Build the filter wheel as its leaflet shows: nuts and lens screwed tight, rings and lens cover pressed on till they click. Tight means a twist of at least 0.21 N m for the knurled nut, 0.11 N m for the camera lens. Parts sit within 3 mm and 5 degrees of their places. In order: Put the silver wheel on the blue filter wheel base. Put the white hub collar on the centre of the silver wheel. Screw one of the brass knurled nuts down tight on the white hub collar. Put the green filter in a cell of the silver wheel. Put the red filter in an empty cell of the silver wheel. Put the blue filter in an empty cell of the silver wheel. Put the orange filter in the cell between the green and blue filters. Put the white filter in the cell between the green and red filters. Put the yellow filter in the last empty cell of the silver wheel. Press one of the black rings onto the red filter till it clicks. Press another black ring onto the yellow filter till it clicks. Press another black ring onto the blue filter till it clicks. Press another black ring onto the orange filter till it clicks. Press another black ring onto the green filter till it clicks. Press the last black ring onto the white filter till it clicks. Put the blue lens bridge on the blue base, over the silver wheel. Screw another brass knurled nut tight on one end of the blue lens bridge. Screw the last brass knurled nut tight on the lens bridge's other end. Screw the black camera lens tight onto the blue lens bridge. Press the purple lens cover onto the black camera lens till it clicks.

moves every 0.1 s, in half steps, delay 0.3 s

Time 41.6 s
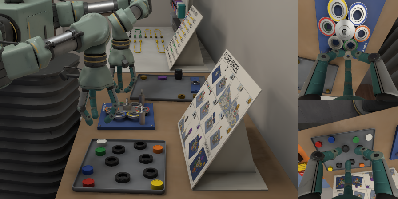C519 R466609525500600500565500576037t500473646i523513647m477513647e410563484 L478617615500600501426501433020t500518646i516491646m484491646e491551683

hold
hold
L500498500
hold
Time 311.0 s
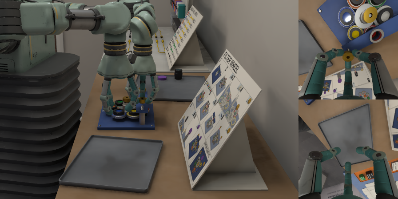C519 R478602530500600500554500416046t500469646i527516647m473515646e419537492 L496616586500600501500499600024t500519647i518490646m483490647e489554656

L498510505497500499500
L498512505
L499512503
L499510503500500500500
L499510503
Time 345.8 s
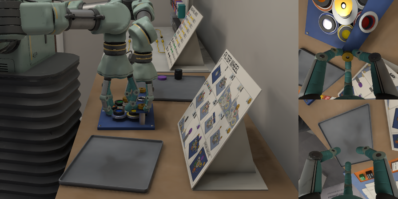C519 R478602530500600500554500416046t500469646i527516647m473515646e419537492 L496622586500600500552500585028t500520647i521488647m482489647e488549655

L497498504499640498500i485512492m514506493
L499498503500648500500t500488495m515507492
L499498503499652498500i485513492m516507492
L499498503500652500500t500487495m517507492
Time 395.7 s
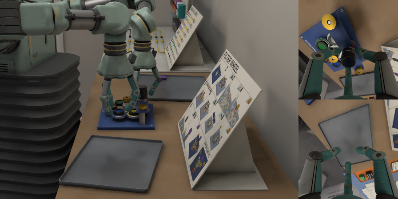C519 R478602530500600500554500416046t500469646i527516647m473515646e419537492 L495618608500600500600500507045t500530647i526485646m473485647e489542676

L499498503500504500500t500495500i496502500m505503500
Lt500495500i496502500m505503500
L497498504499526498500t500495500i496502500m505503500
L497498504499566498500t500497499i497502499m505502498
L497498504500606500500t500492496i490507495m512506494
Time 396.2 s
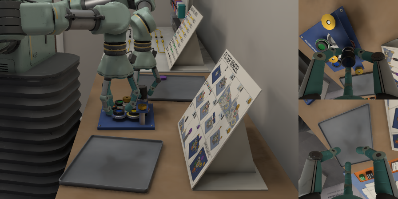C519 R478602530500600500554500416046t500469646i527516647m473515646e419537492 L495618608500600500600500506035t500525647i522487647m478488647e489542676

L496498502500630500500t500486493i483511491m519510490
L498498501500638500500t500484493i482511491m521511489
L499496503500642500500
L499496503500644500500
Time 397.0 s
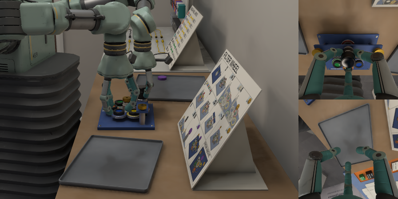C519 R478602530500600500554500416046t500469646i527516647m473515646e419537492 L495618608500600500523500403031t500523646i520488646m479489647e488539675

L499496503500644500500
L499496503500644500500
L499496503500644500500
L499496503498642501500
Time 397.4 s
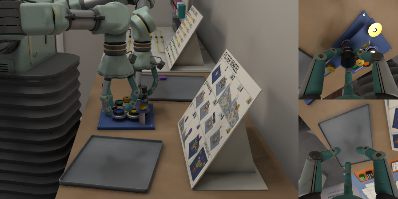C519 R478602530500600500554500416046t500469646i527516647m473515646e419537492 L495618608500600501454500411031t500523646i520488646m479489647e488537674

L499496503498642501500
L499496503500642500500
L499496503499644498500
L499496503499620498500
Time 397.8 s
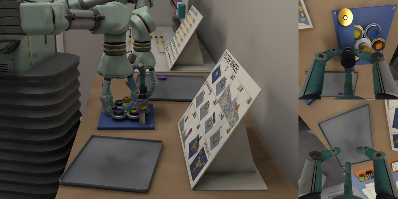C519 R478602530500600500554500416046t500469646i527516647m473515646e419537492 L495618608500600500404500473031t500523646i520488646m479489647e487536674

L499496503500576500500i485512491m522508489
Li486514491m523506489
hold
Li487516492m523503490
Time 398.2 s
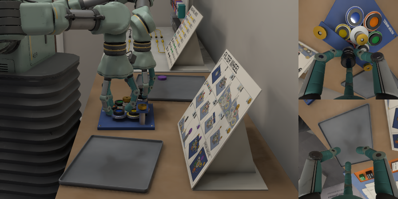C519 R478602530500600500554500416046t500469646i527516647m473515646e419537492 L495618608500600500410500543031t500523646i518485646m478492646e487535674

hold
Lt500489495i490513494m516505493
Lt500496498i497505498m506501498
L499496503499492498500t500501500i501500500m499500500
L497496504499458498500t500502500i502499500m498498500
L497496504500420500500t500503500i503498500m497498500
L496498502500388500500t500504500i503498500m497498500
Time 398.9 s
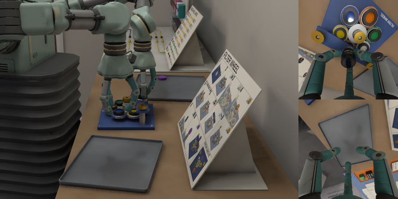C519 R478603530500600500554500416046t500469646i527516647m473515646e419537492 L495618608500600500410500544033t500525646i519485646m477493646e487535674

L498498501500376500500t500504500i505499500m497496500
L498500501500370500500i504500500m499495500
L499498503500370500500i503501500
L497498504500368500500i502501500m500497500
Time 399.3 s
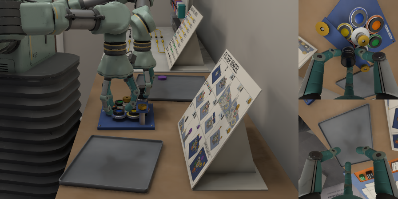C519 R478602530500600500554500416046t500469646i527516647m473515646e419537492 L495618608500600500400500501040t500528647i522483646m474491647e487536674

L497498504500370500500e502506499
L496498502499370498500
L496498502499376498500m500499500
L498496501499410498500
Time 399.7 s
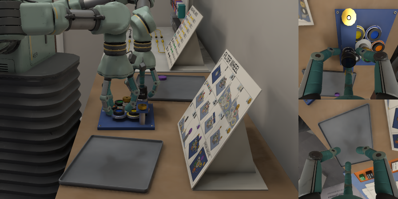C519 R478603530500600500554500416046t500469646i527516647m473515646e419537492 L495618608500600501426500433045t500530647i526484646m473486647e488537674

L499498503498450501500
hold
hold
hold
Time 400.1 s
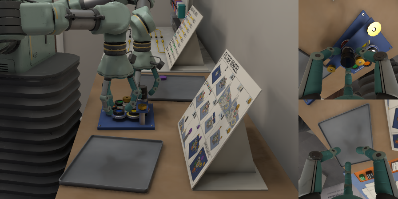C519 R478602530500600500554500416046t500469646i527516647m473515646e419537492 L495618608500600500482500402045t500530647i526484646m473485647e488537675

Lt500496500i497502500m504502500
L497496504500502500500t500495500i496503500
L497496504500504500500t500495500m504502500
Lt500495500i496502500m504503500
L498498501500504500500t500495500i496502500m504503500
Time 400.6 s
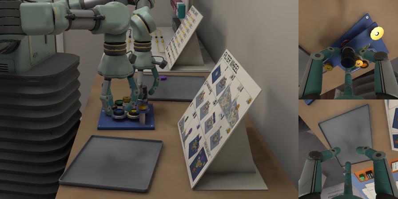C519 R478602530500600500554500416046t500469646i527516647m473515646e419537492 L495618608500600500484500401040t500527647i524486646m476486647e488538675

Lt500500499i496502500m504503500
L499498503500504500500t500495498i495503498m506503498
L497498504499504498500t500487494i485509492m516509491
L497498504499506498500t500479491i477514486m525514485
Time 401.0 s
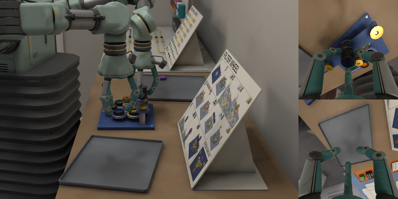C519 R478602530500600500554500416046t500469646i527516647m473515646e419537492 L495618608500600500482500402034t500524647i522487647m478487647e488538675

L498498501499508498500t500478490i475515485m527515484
L499498503500514500500m526514484
L499496503500520500500
L497496504500524500500
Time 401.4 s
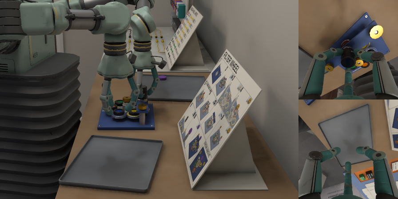C519 R478603530500600500554500416046t500469646i527516647m473515646e419537492 L495618608500600500480500402031t500523646i520488646m480489646e488538675

L497496504500524500500i478516486
L497496504500520500500
L497496504500514500500i479518486m528511484
L497496504502512499500
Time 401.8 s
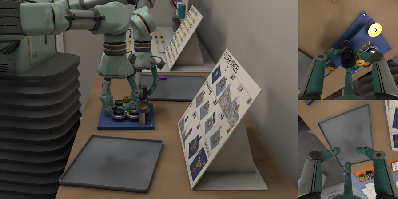C519 R478603530500600500554501416046t500469646i527516647m473515646e419537492 L495618608500600500468500405031t500523646i518486646m478490646e488537675

L497498504500498500500i480520486m530509484
hold
hold
Li481521486m530508484
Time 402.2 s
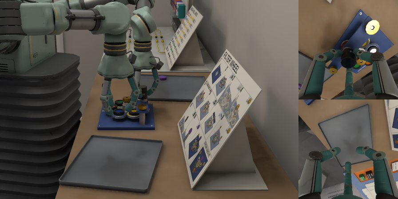C519 R478603530500600500554500416046t500469646i527516647m473515646e419537492 L495618608500600500462500407031t500523646i517486646m477492646e488537675

hold
Lt500486494i486512492m519507491
Lt500497499i497503499m505502499
Lt500501500i501499500m499500500
Lt500502500i502499500m498499500
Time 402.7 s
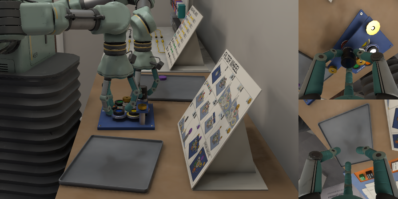C519 R478602530500600500554500416046t500469646i527516647m473515646e419537492 L495618608500600500465500406034t500525647i519485646m476491647e488538675

Lt500503500i503499500m498498500
Lt500505500i504498500m496497500
Lt500505500i506499500m497496500
Lm498496500
L498496501i503501500
Lm500498500
L498494501i501501501
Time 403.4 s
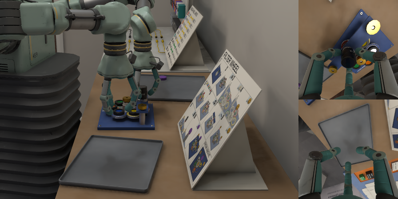C519 R478603530500600500554500416046t500469646i527516647m473515646e419537492 L495618608500600500465500406043t500530647i524484646m473487647e488538675

L499486503
L497472504
L497454504
L498444510
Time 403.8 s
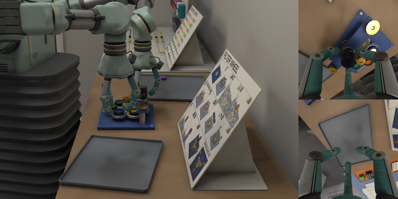C519 R478603530500600500554500416046t500469646i527516647m473515646e419537492 L495617608500600500465500406046t500531647i527485647m473485647e488537675

L503444534
L508454563500498500500
L514470598
L519486620500496500500
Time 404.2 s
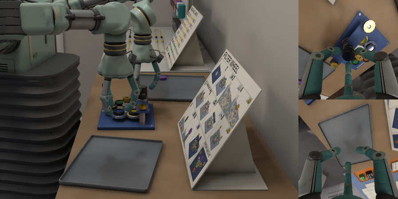C519 R478603530500600500554500416046t500469646i527516647m473515646e419537492 L495610609500600500465500406046t500531647i527485647m473485647e486532677

L520498633
L519504635500496500500
L519506635
L519508635500496500500
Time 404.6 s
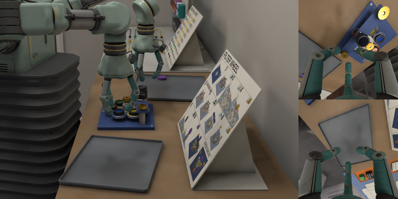C519 R478602530500600500554500416046t500469646i527516647m473515646e419537492 L499607626500600500466500406046t500531647i527485647m473485647e483530694

L521510634
L521512634502496499500
L521514634
L521516634502496499500
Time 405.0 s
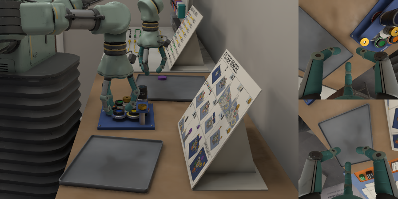C519 R478602530500600500554500416046t500469646i527516647m473515646e419537492 L503608648500600499468499405046t500531647i527485647m473485647e478532713

L520518633
L520518633500496500500
L520520633
L520520633502496499500
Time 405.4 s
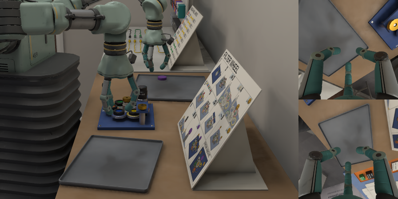C519 R478602530500600500554500416046t500469646i527516647m473515646e419537492 L507611671500600499470500405046t500531647i527485647m473485647e470536729

L519524631e457542557
L519526631502496499500e459552553
L519530631
L519532626500496500500
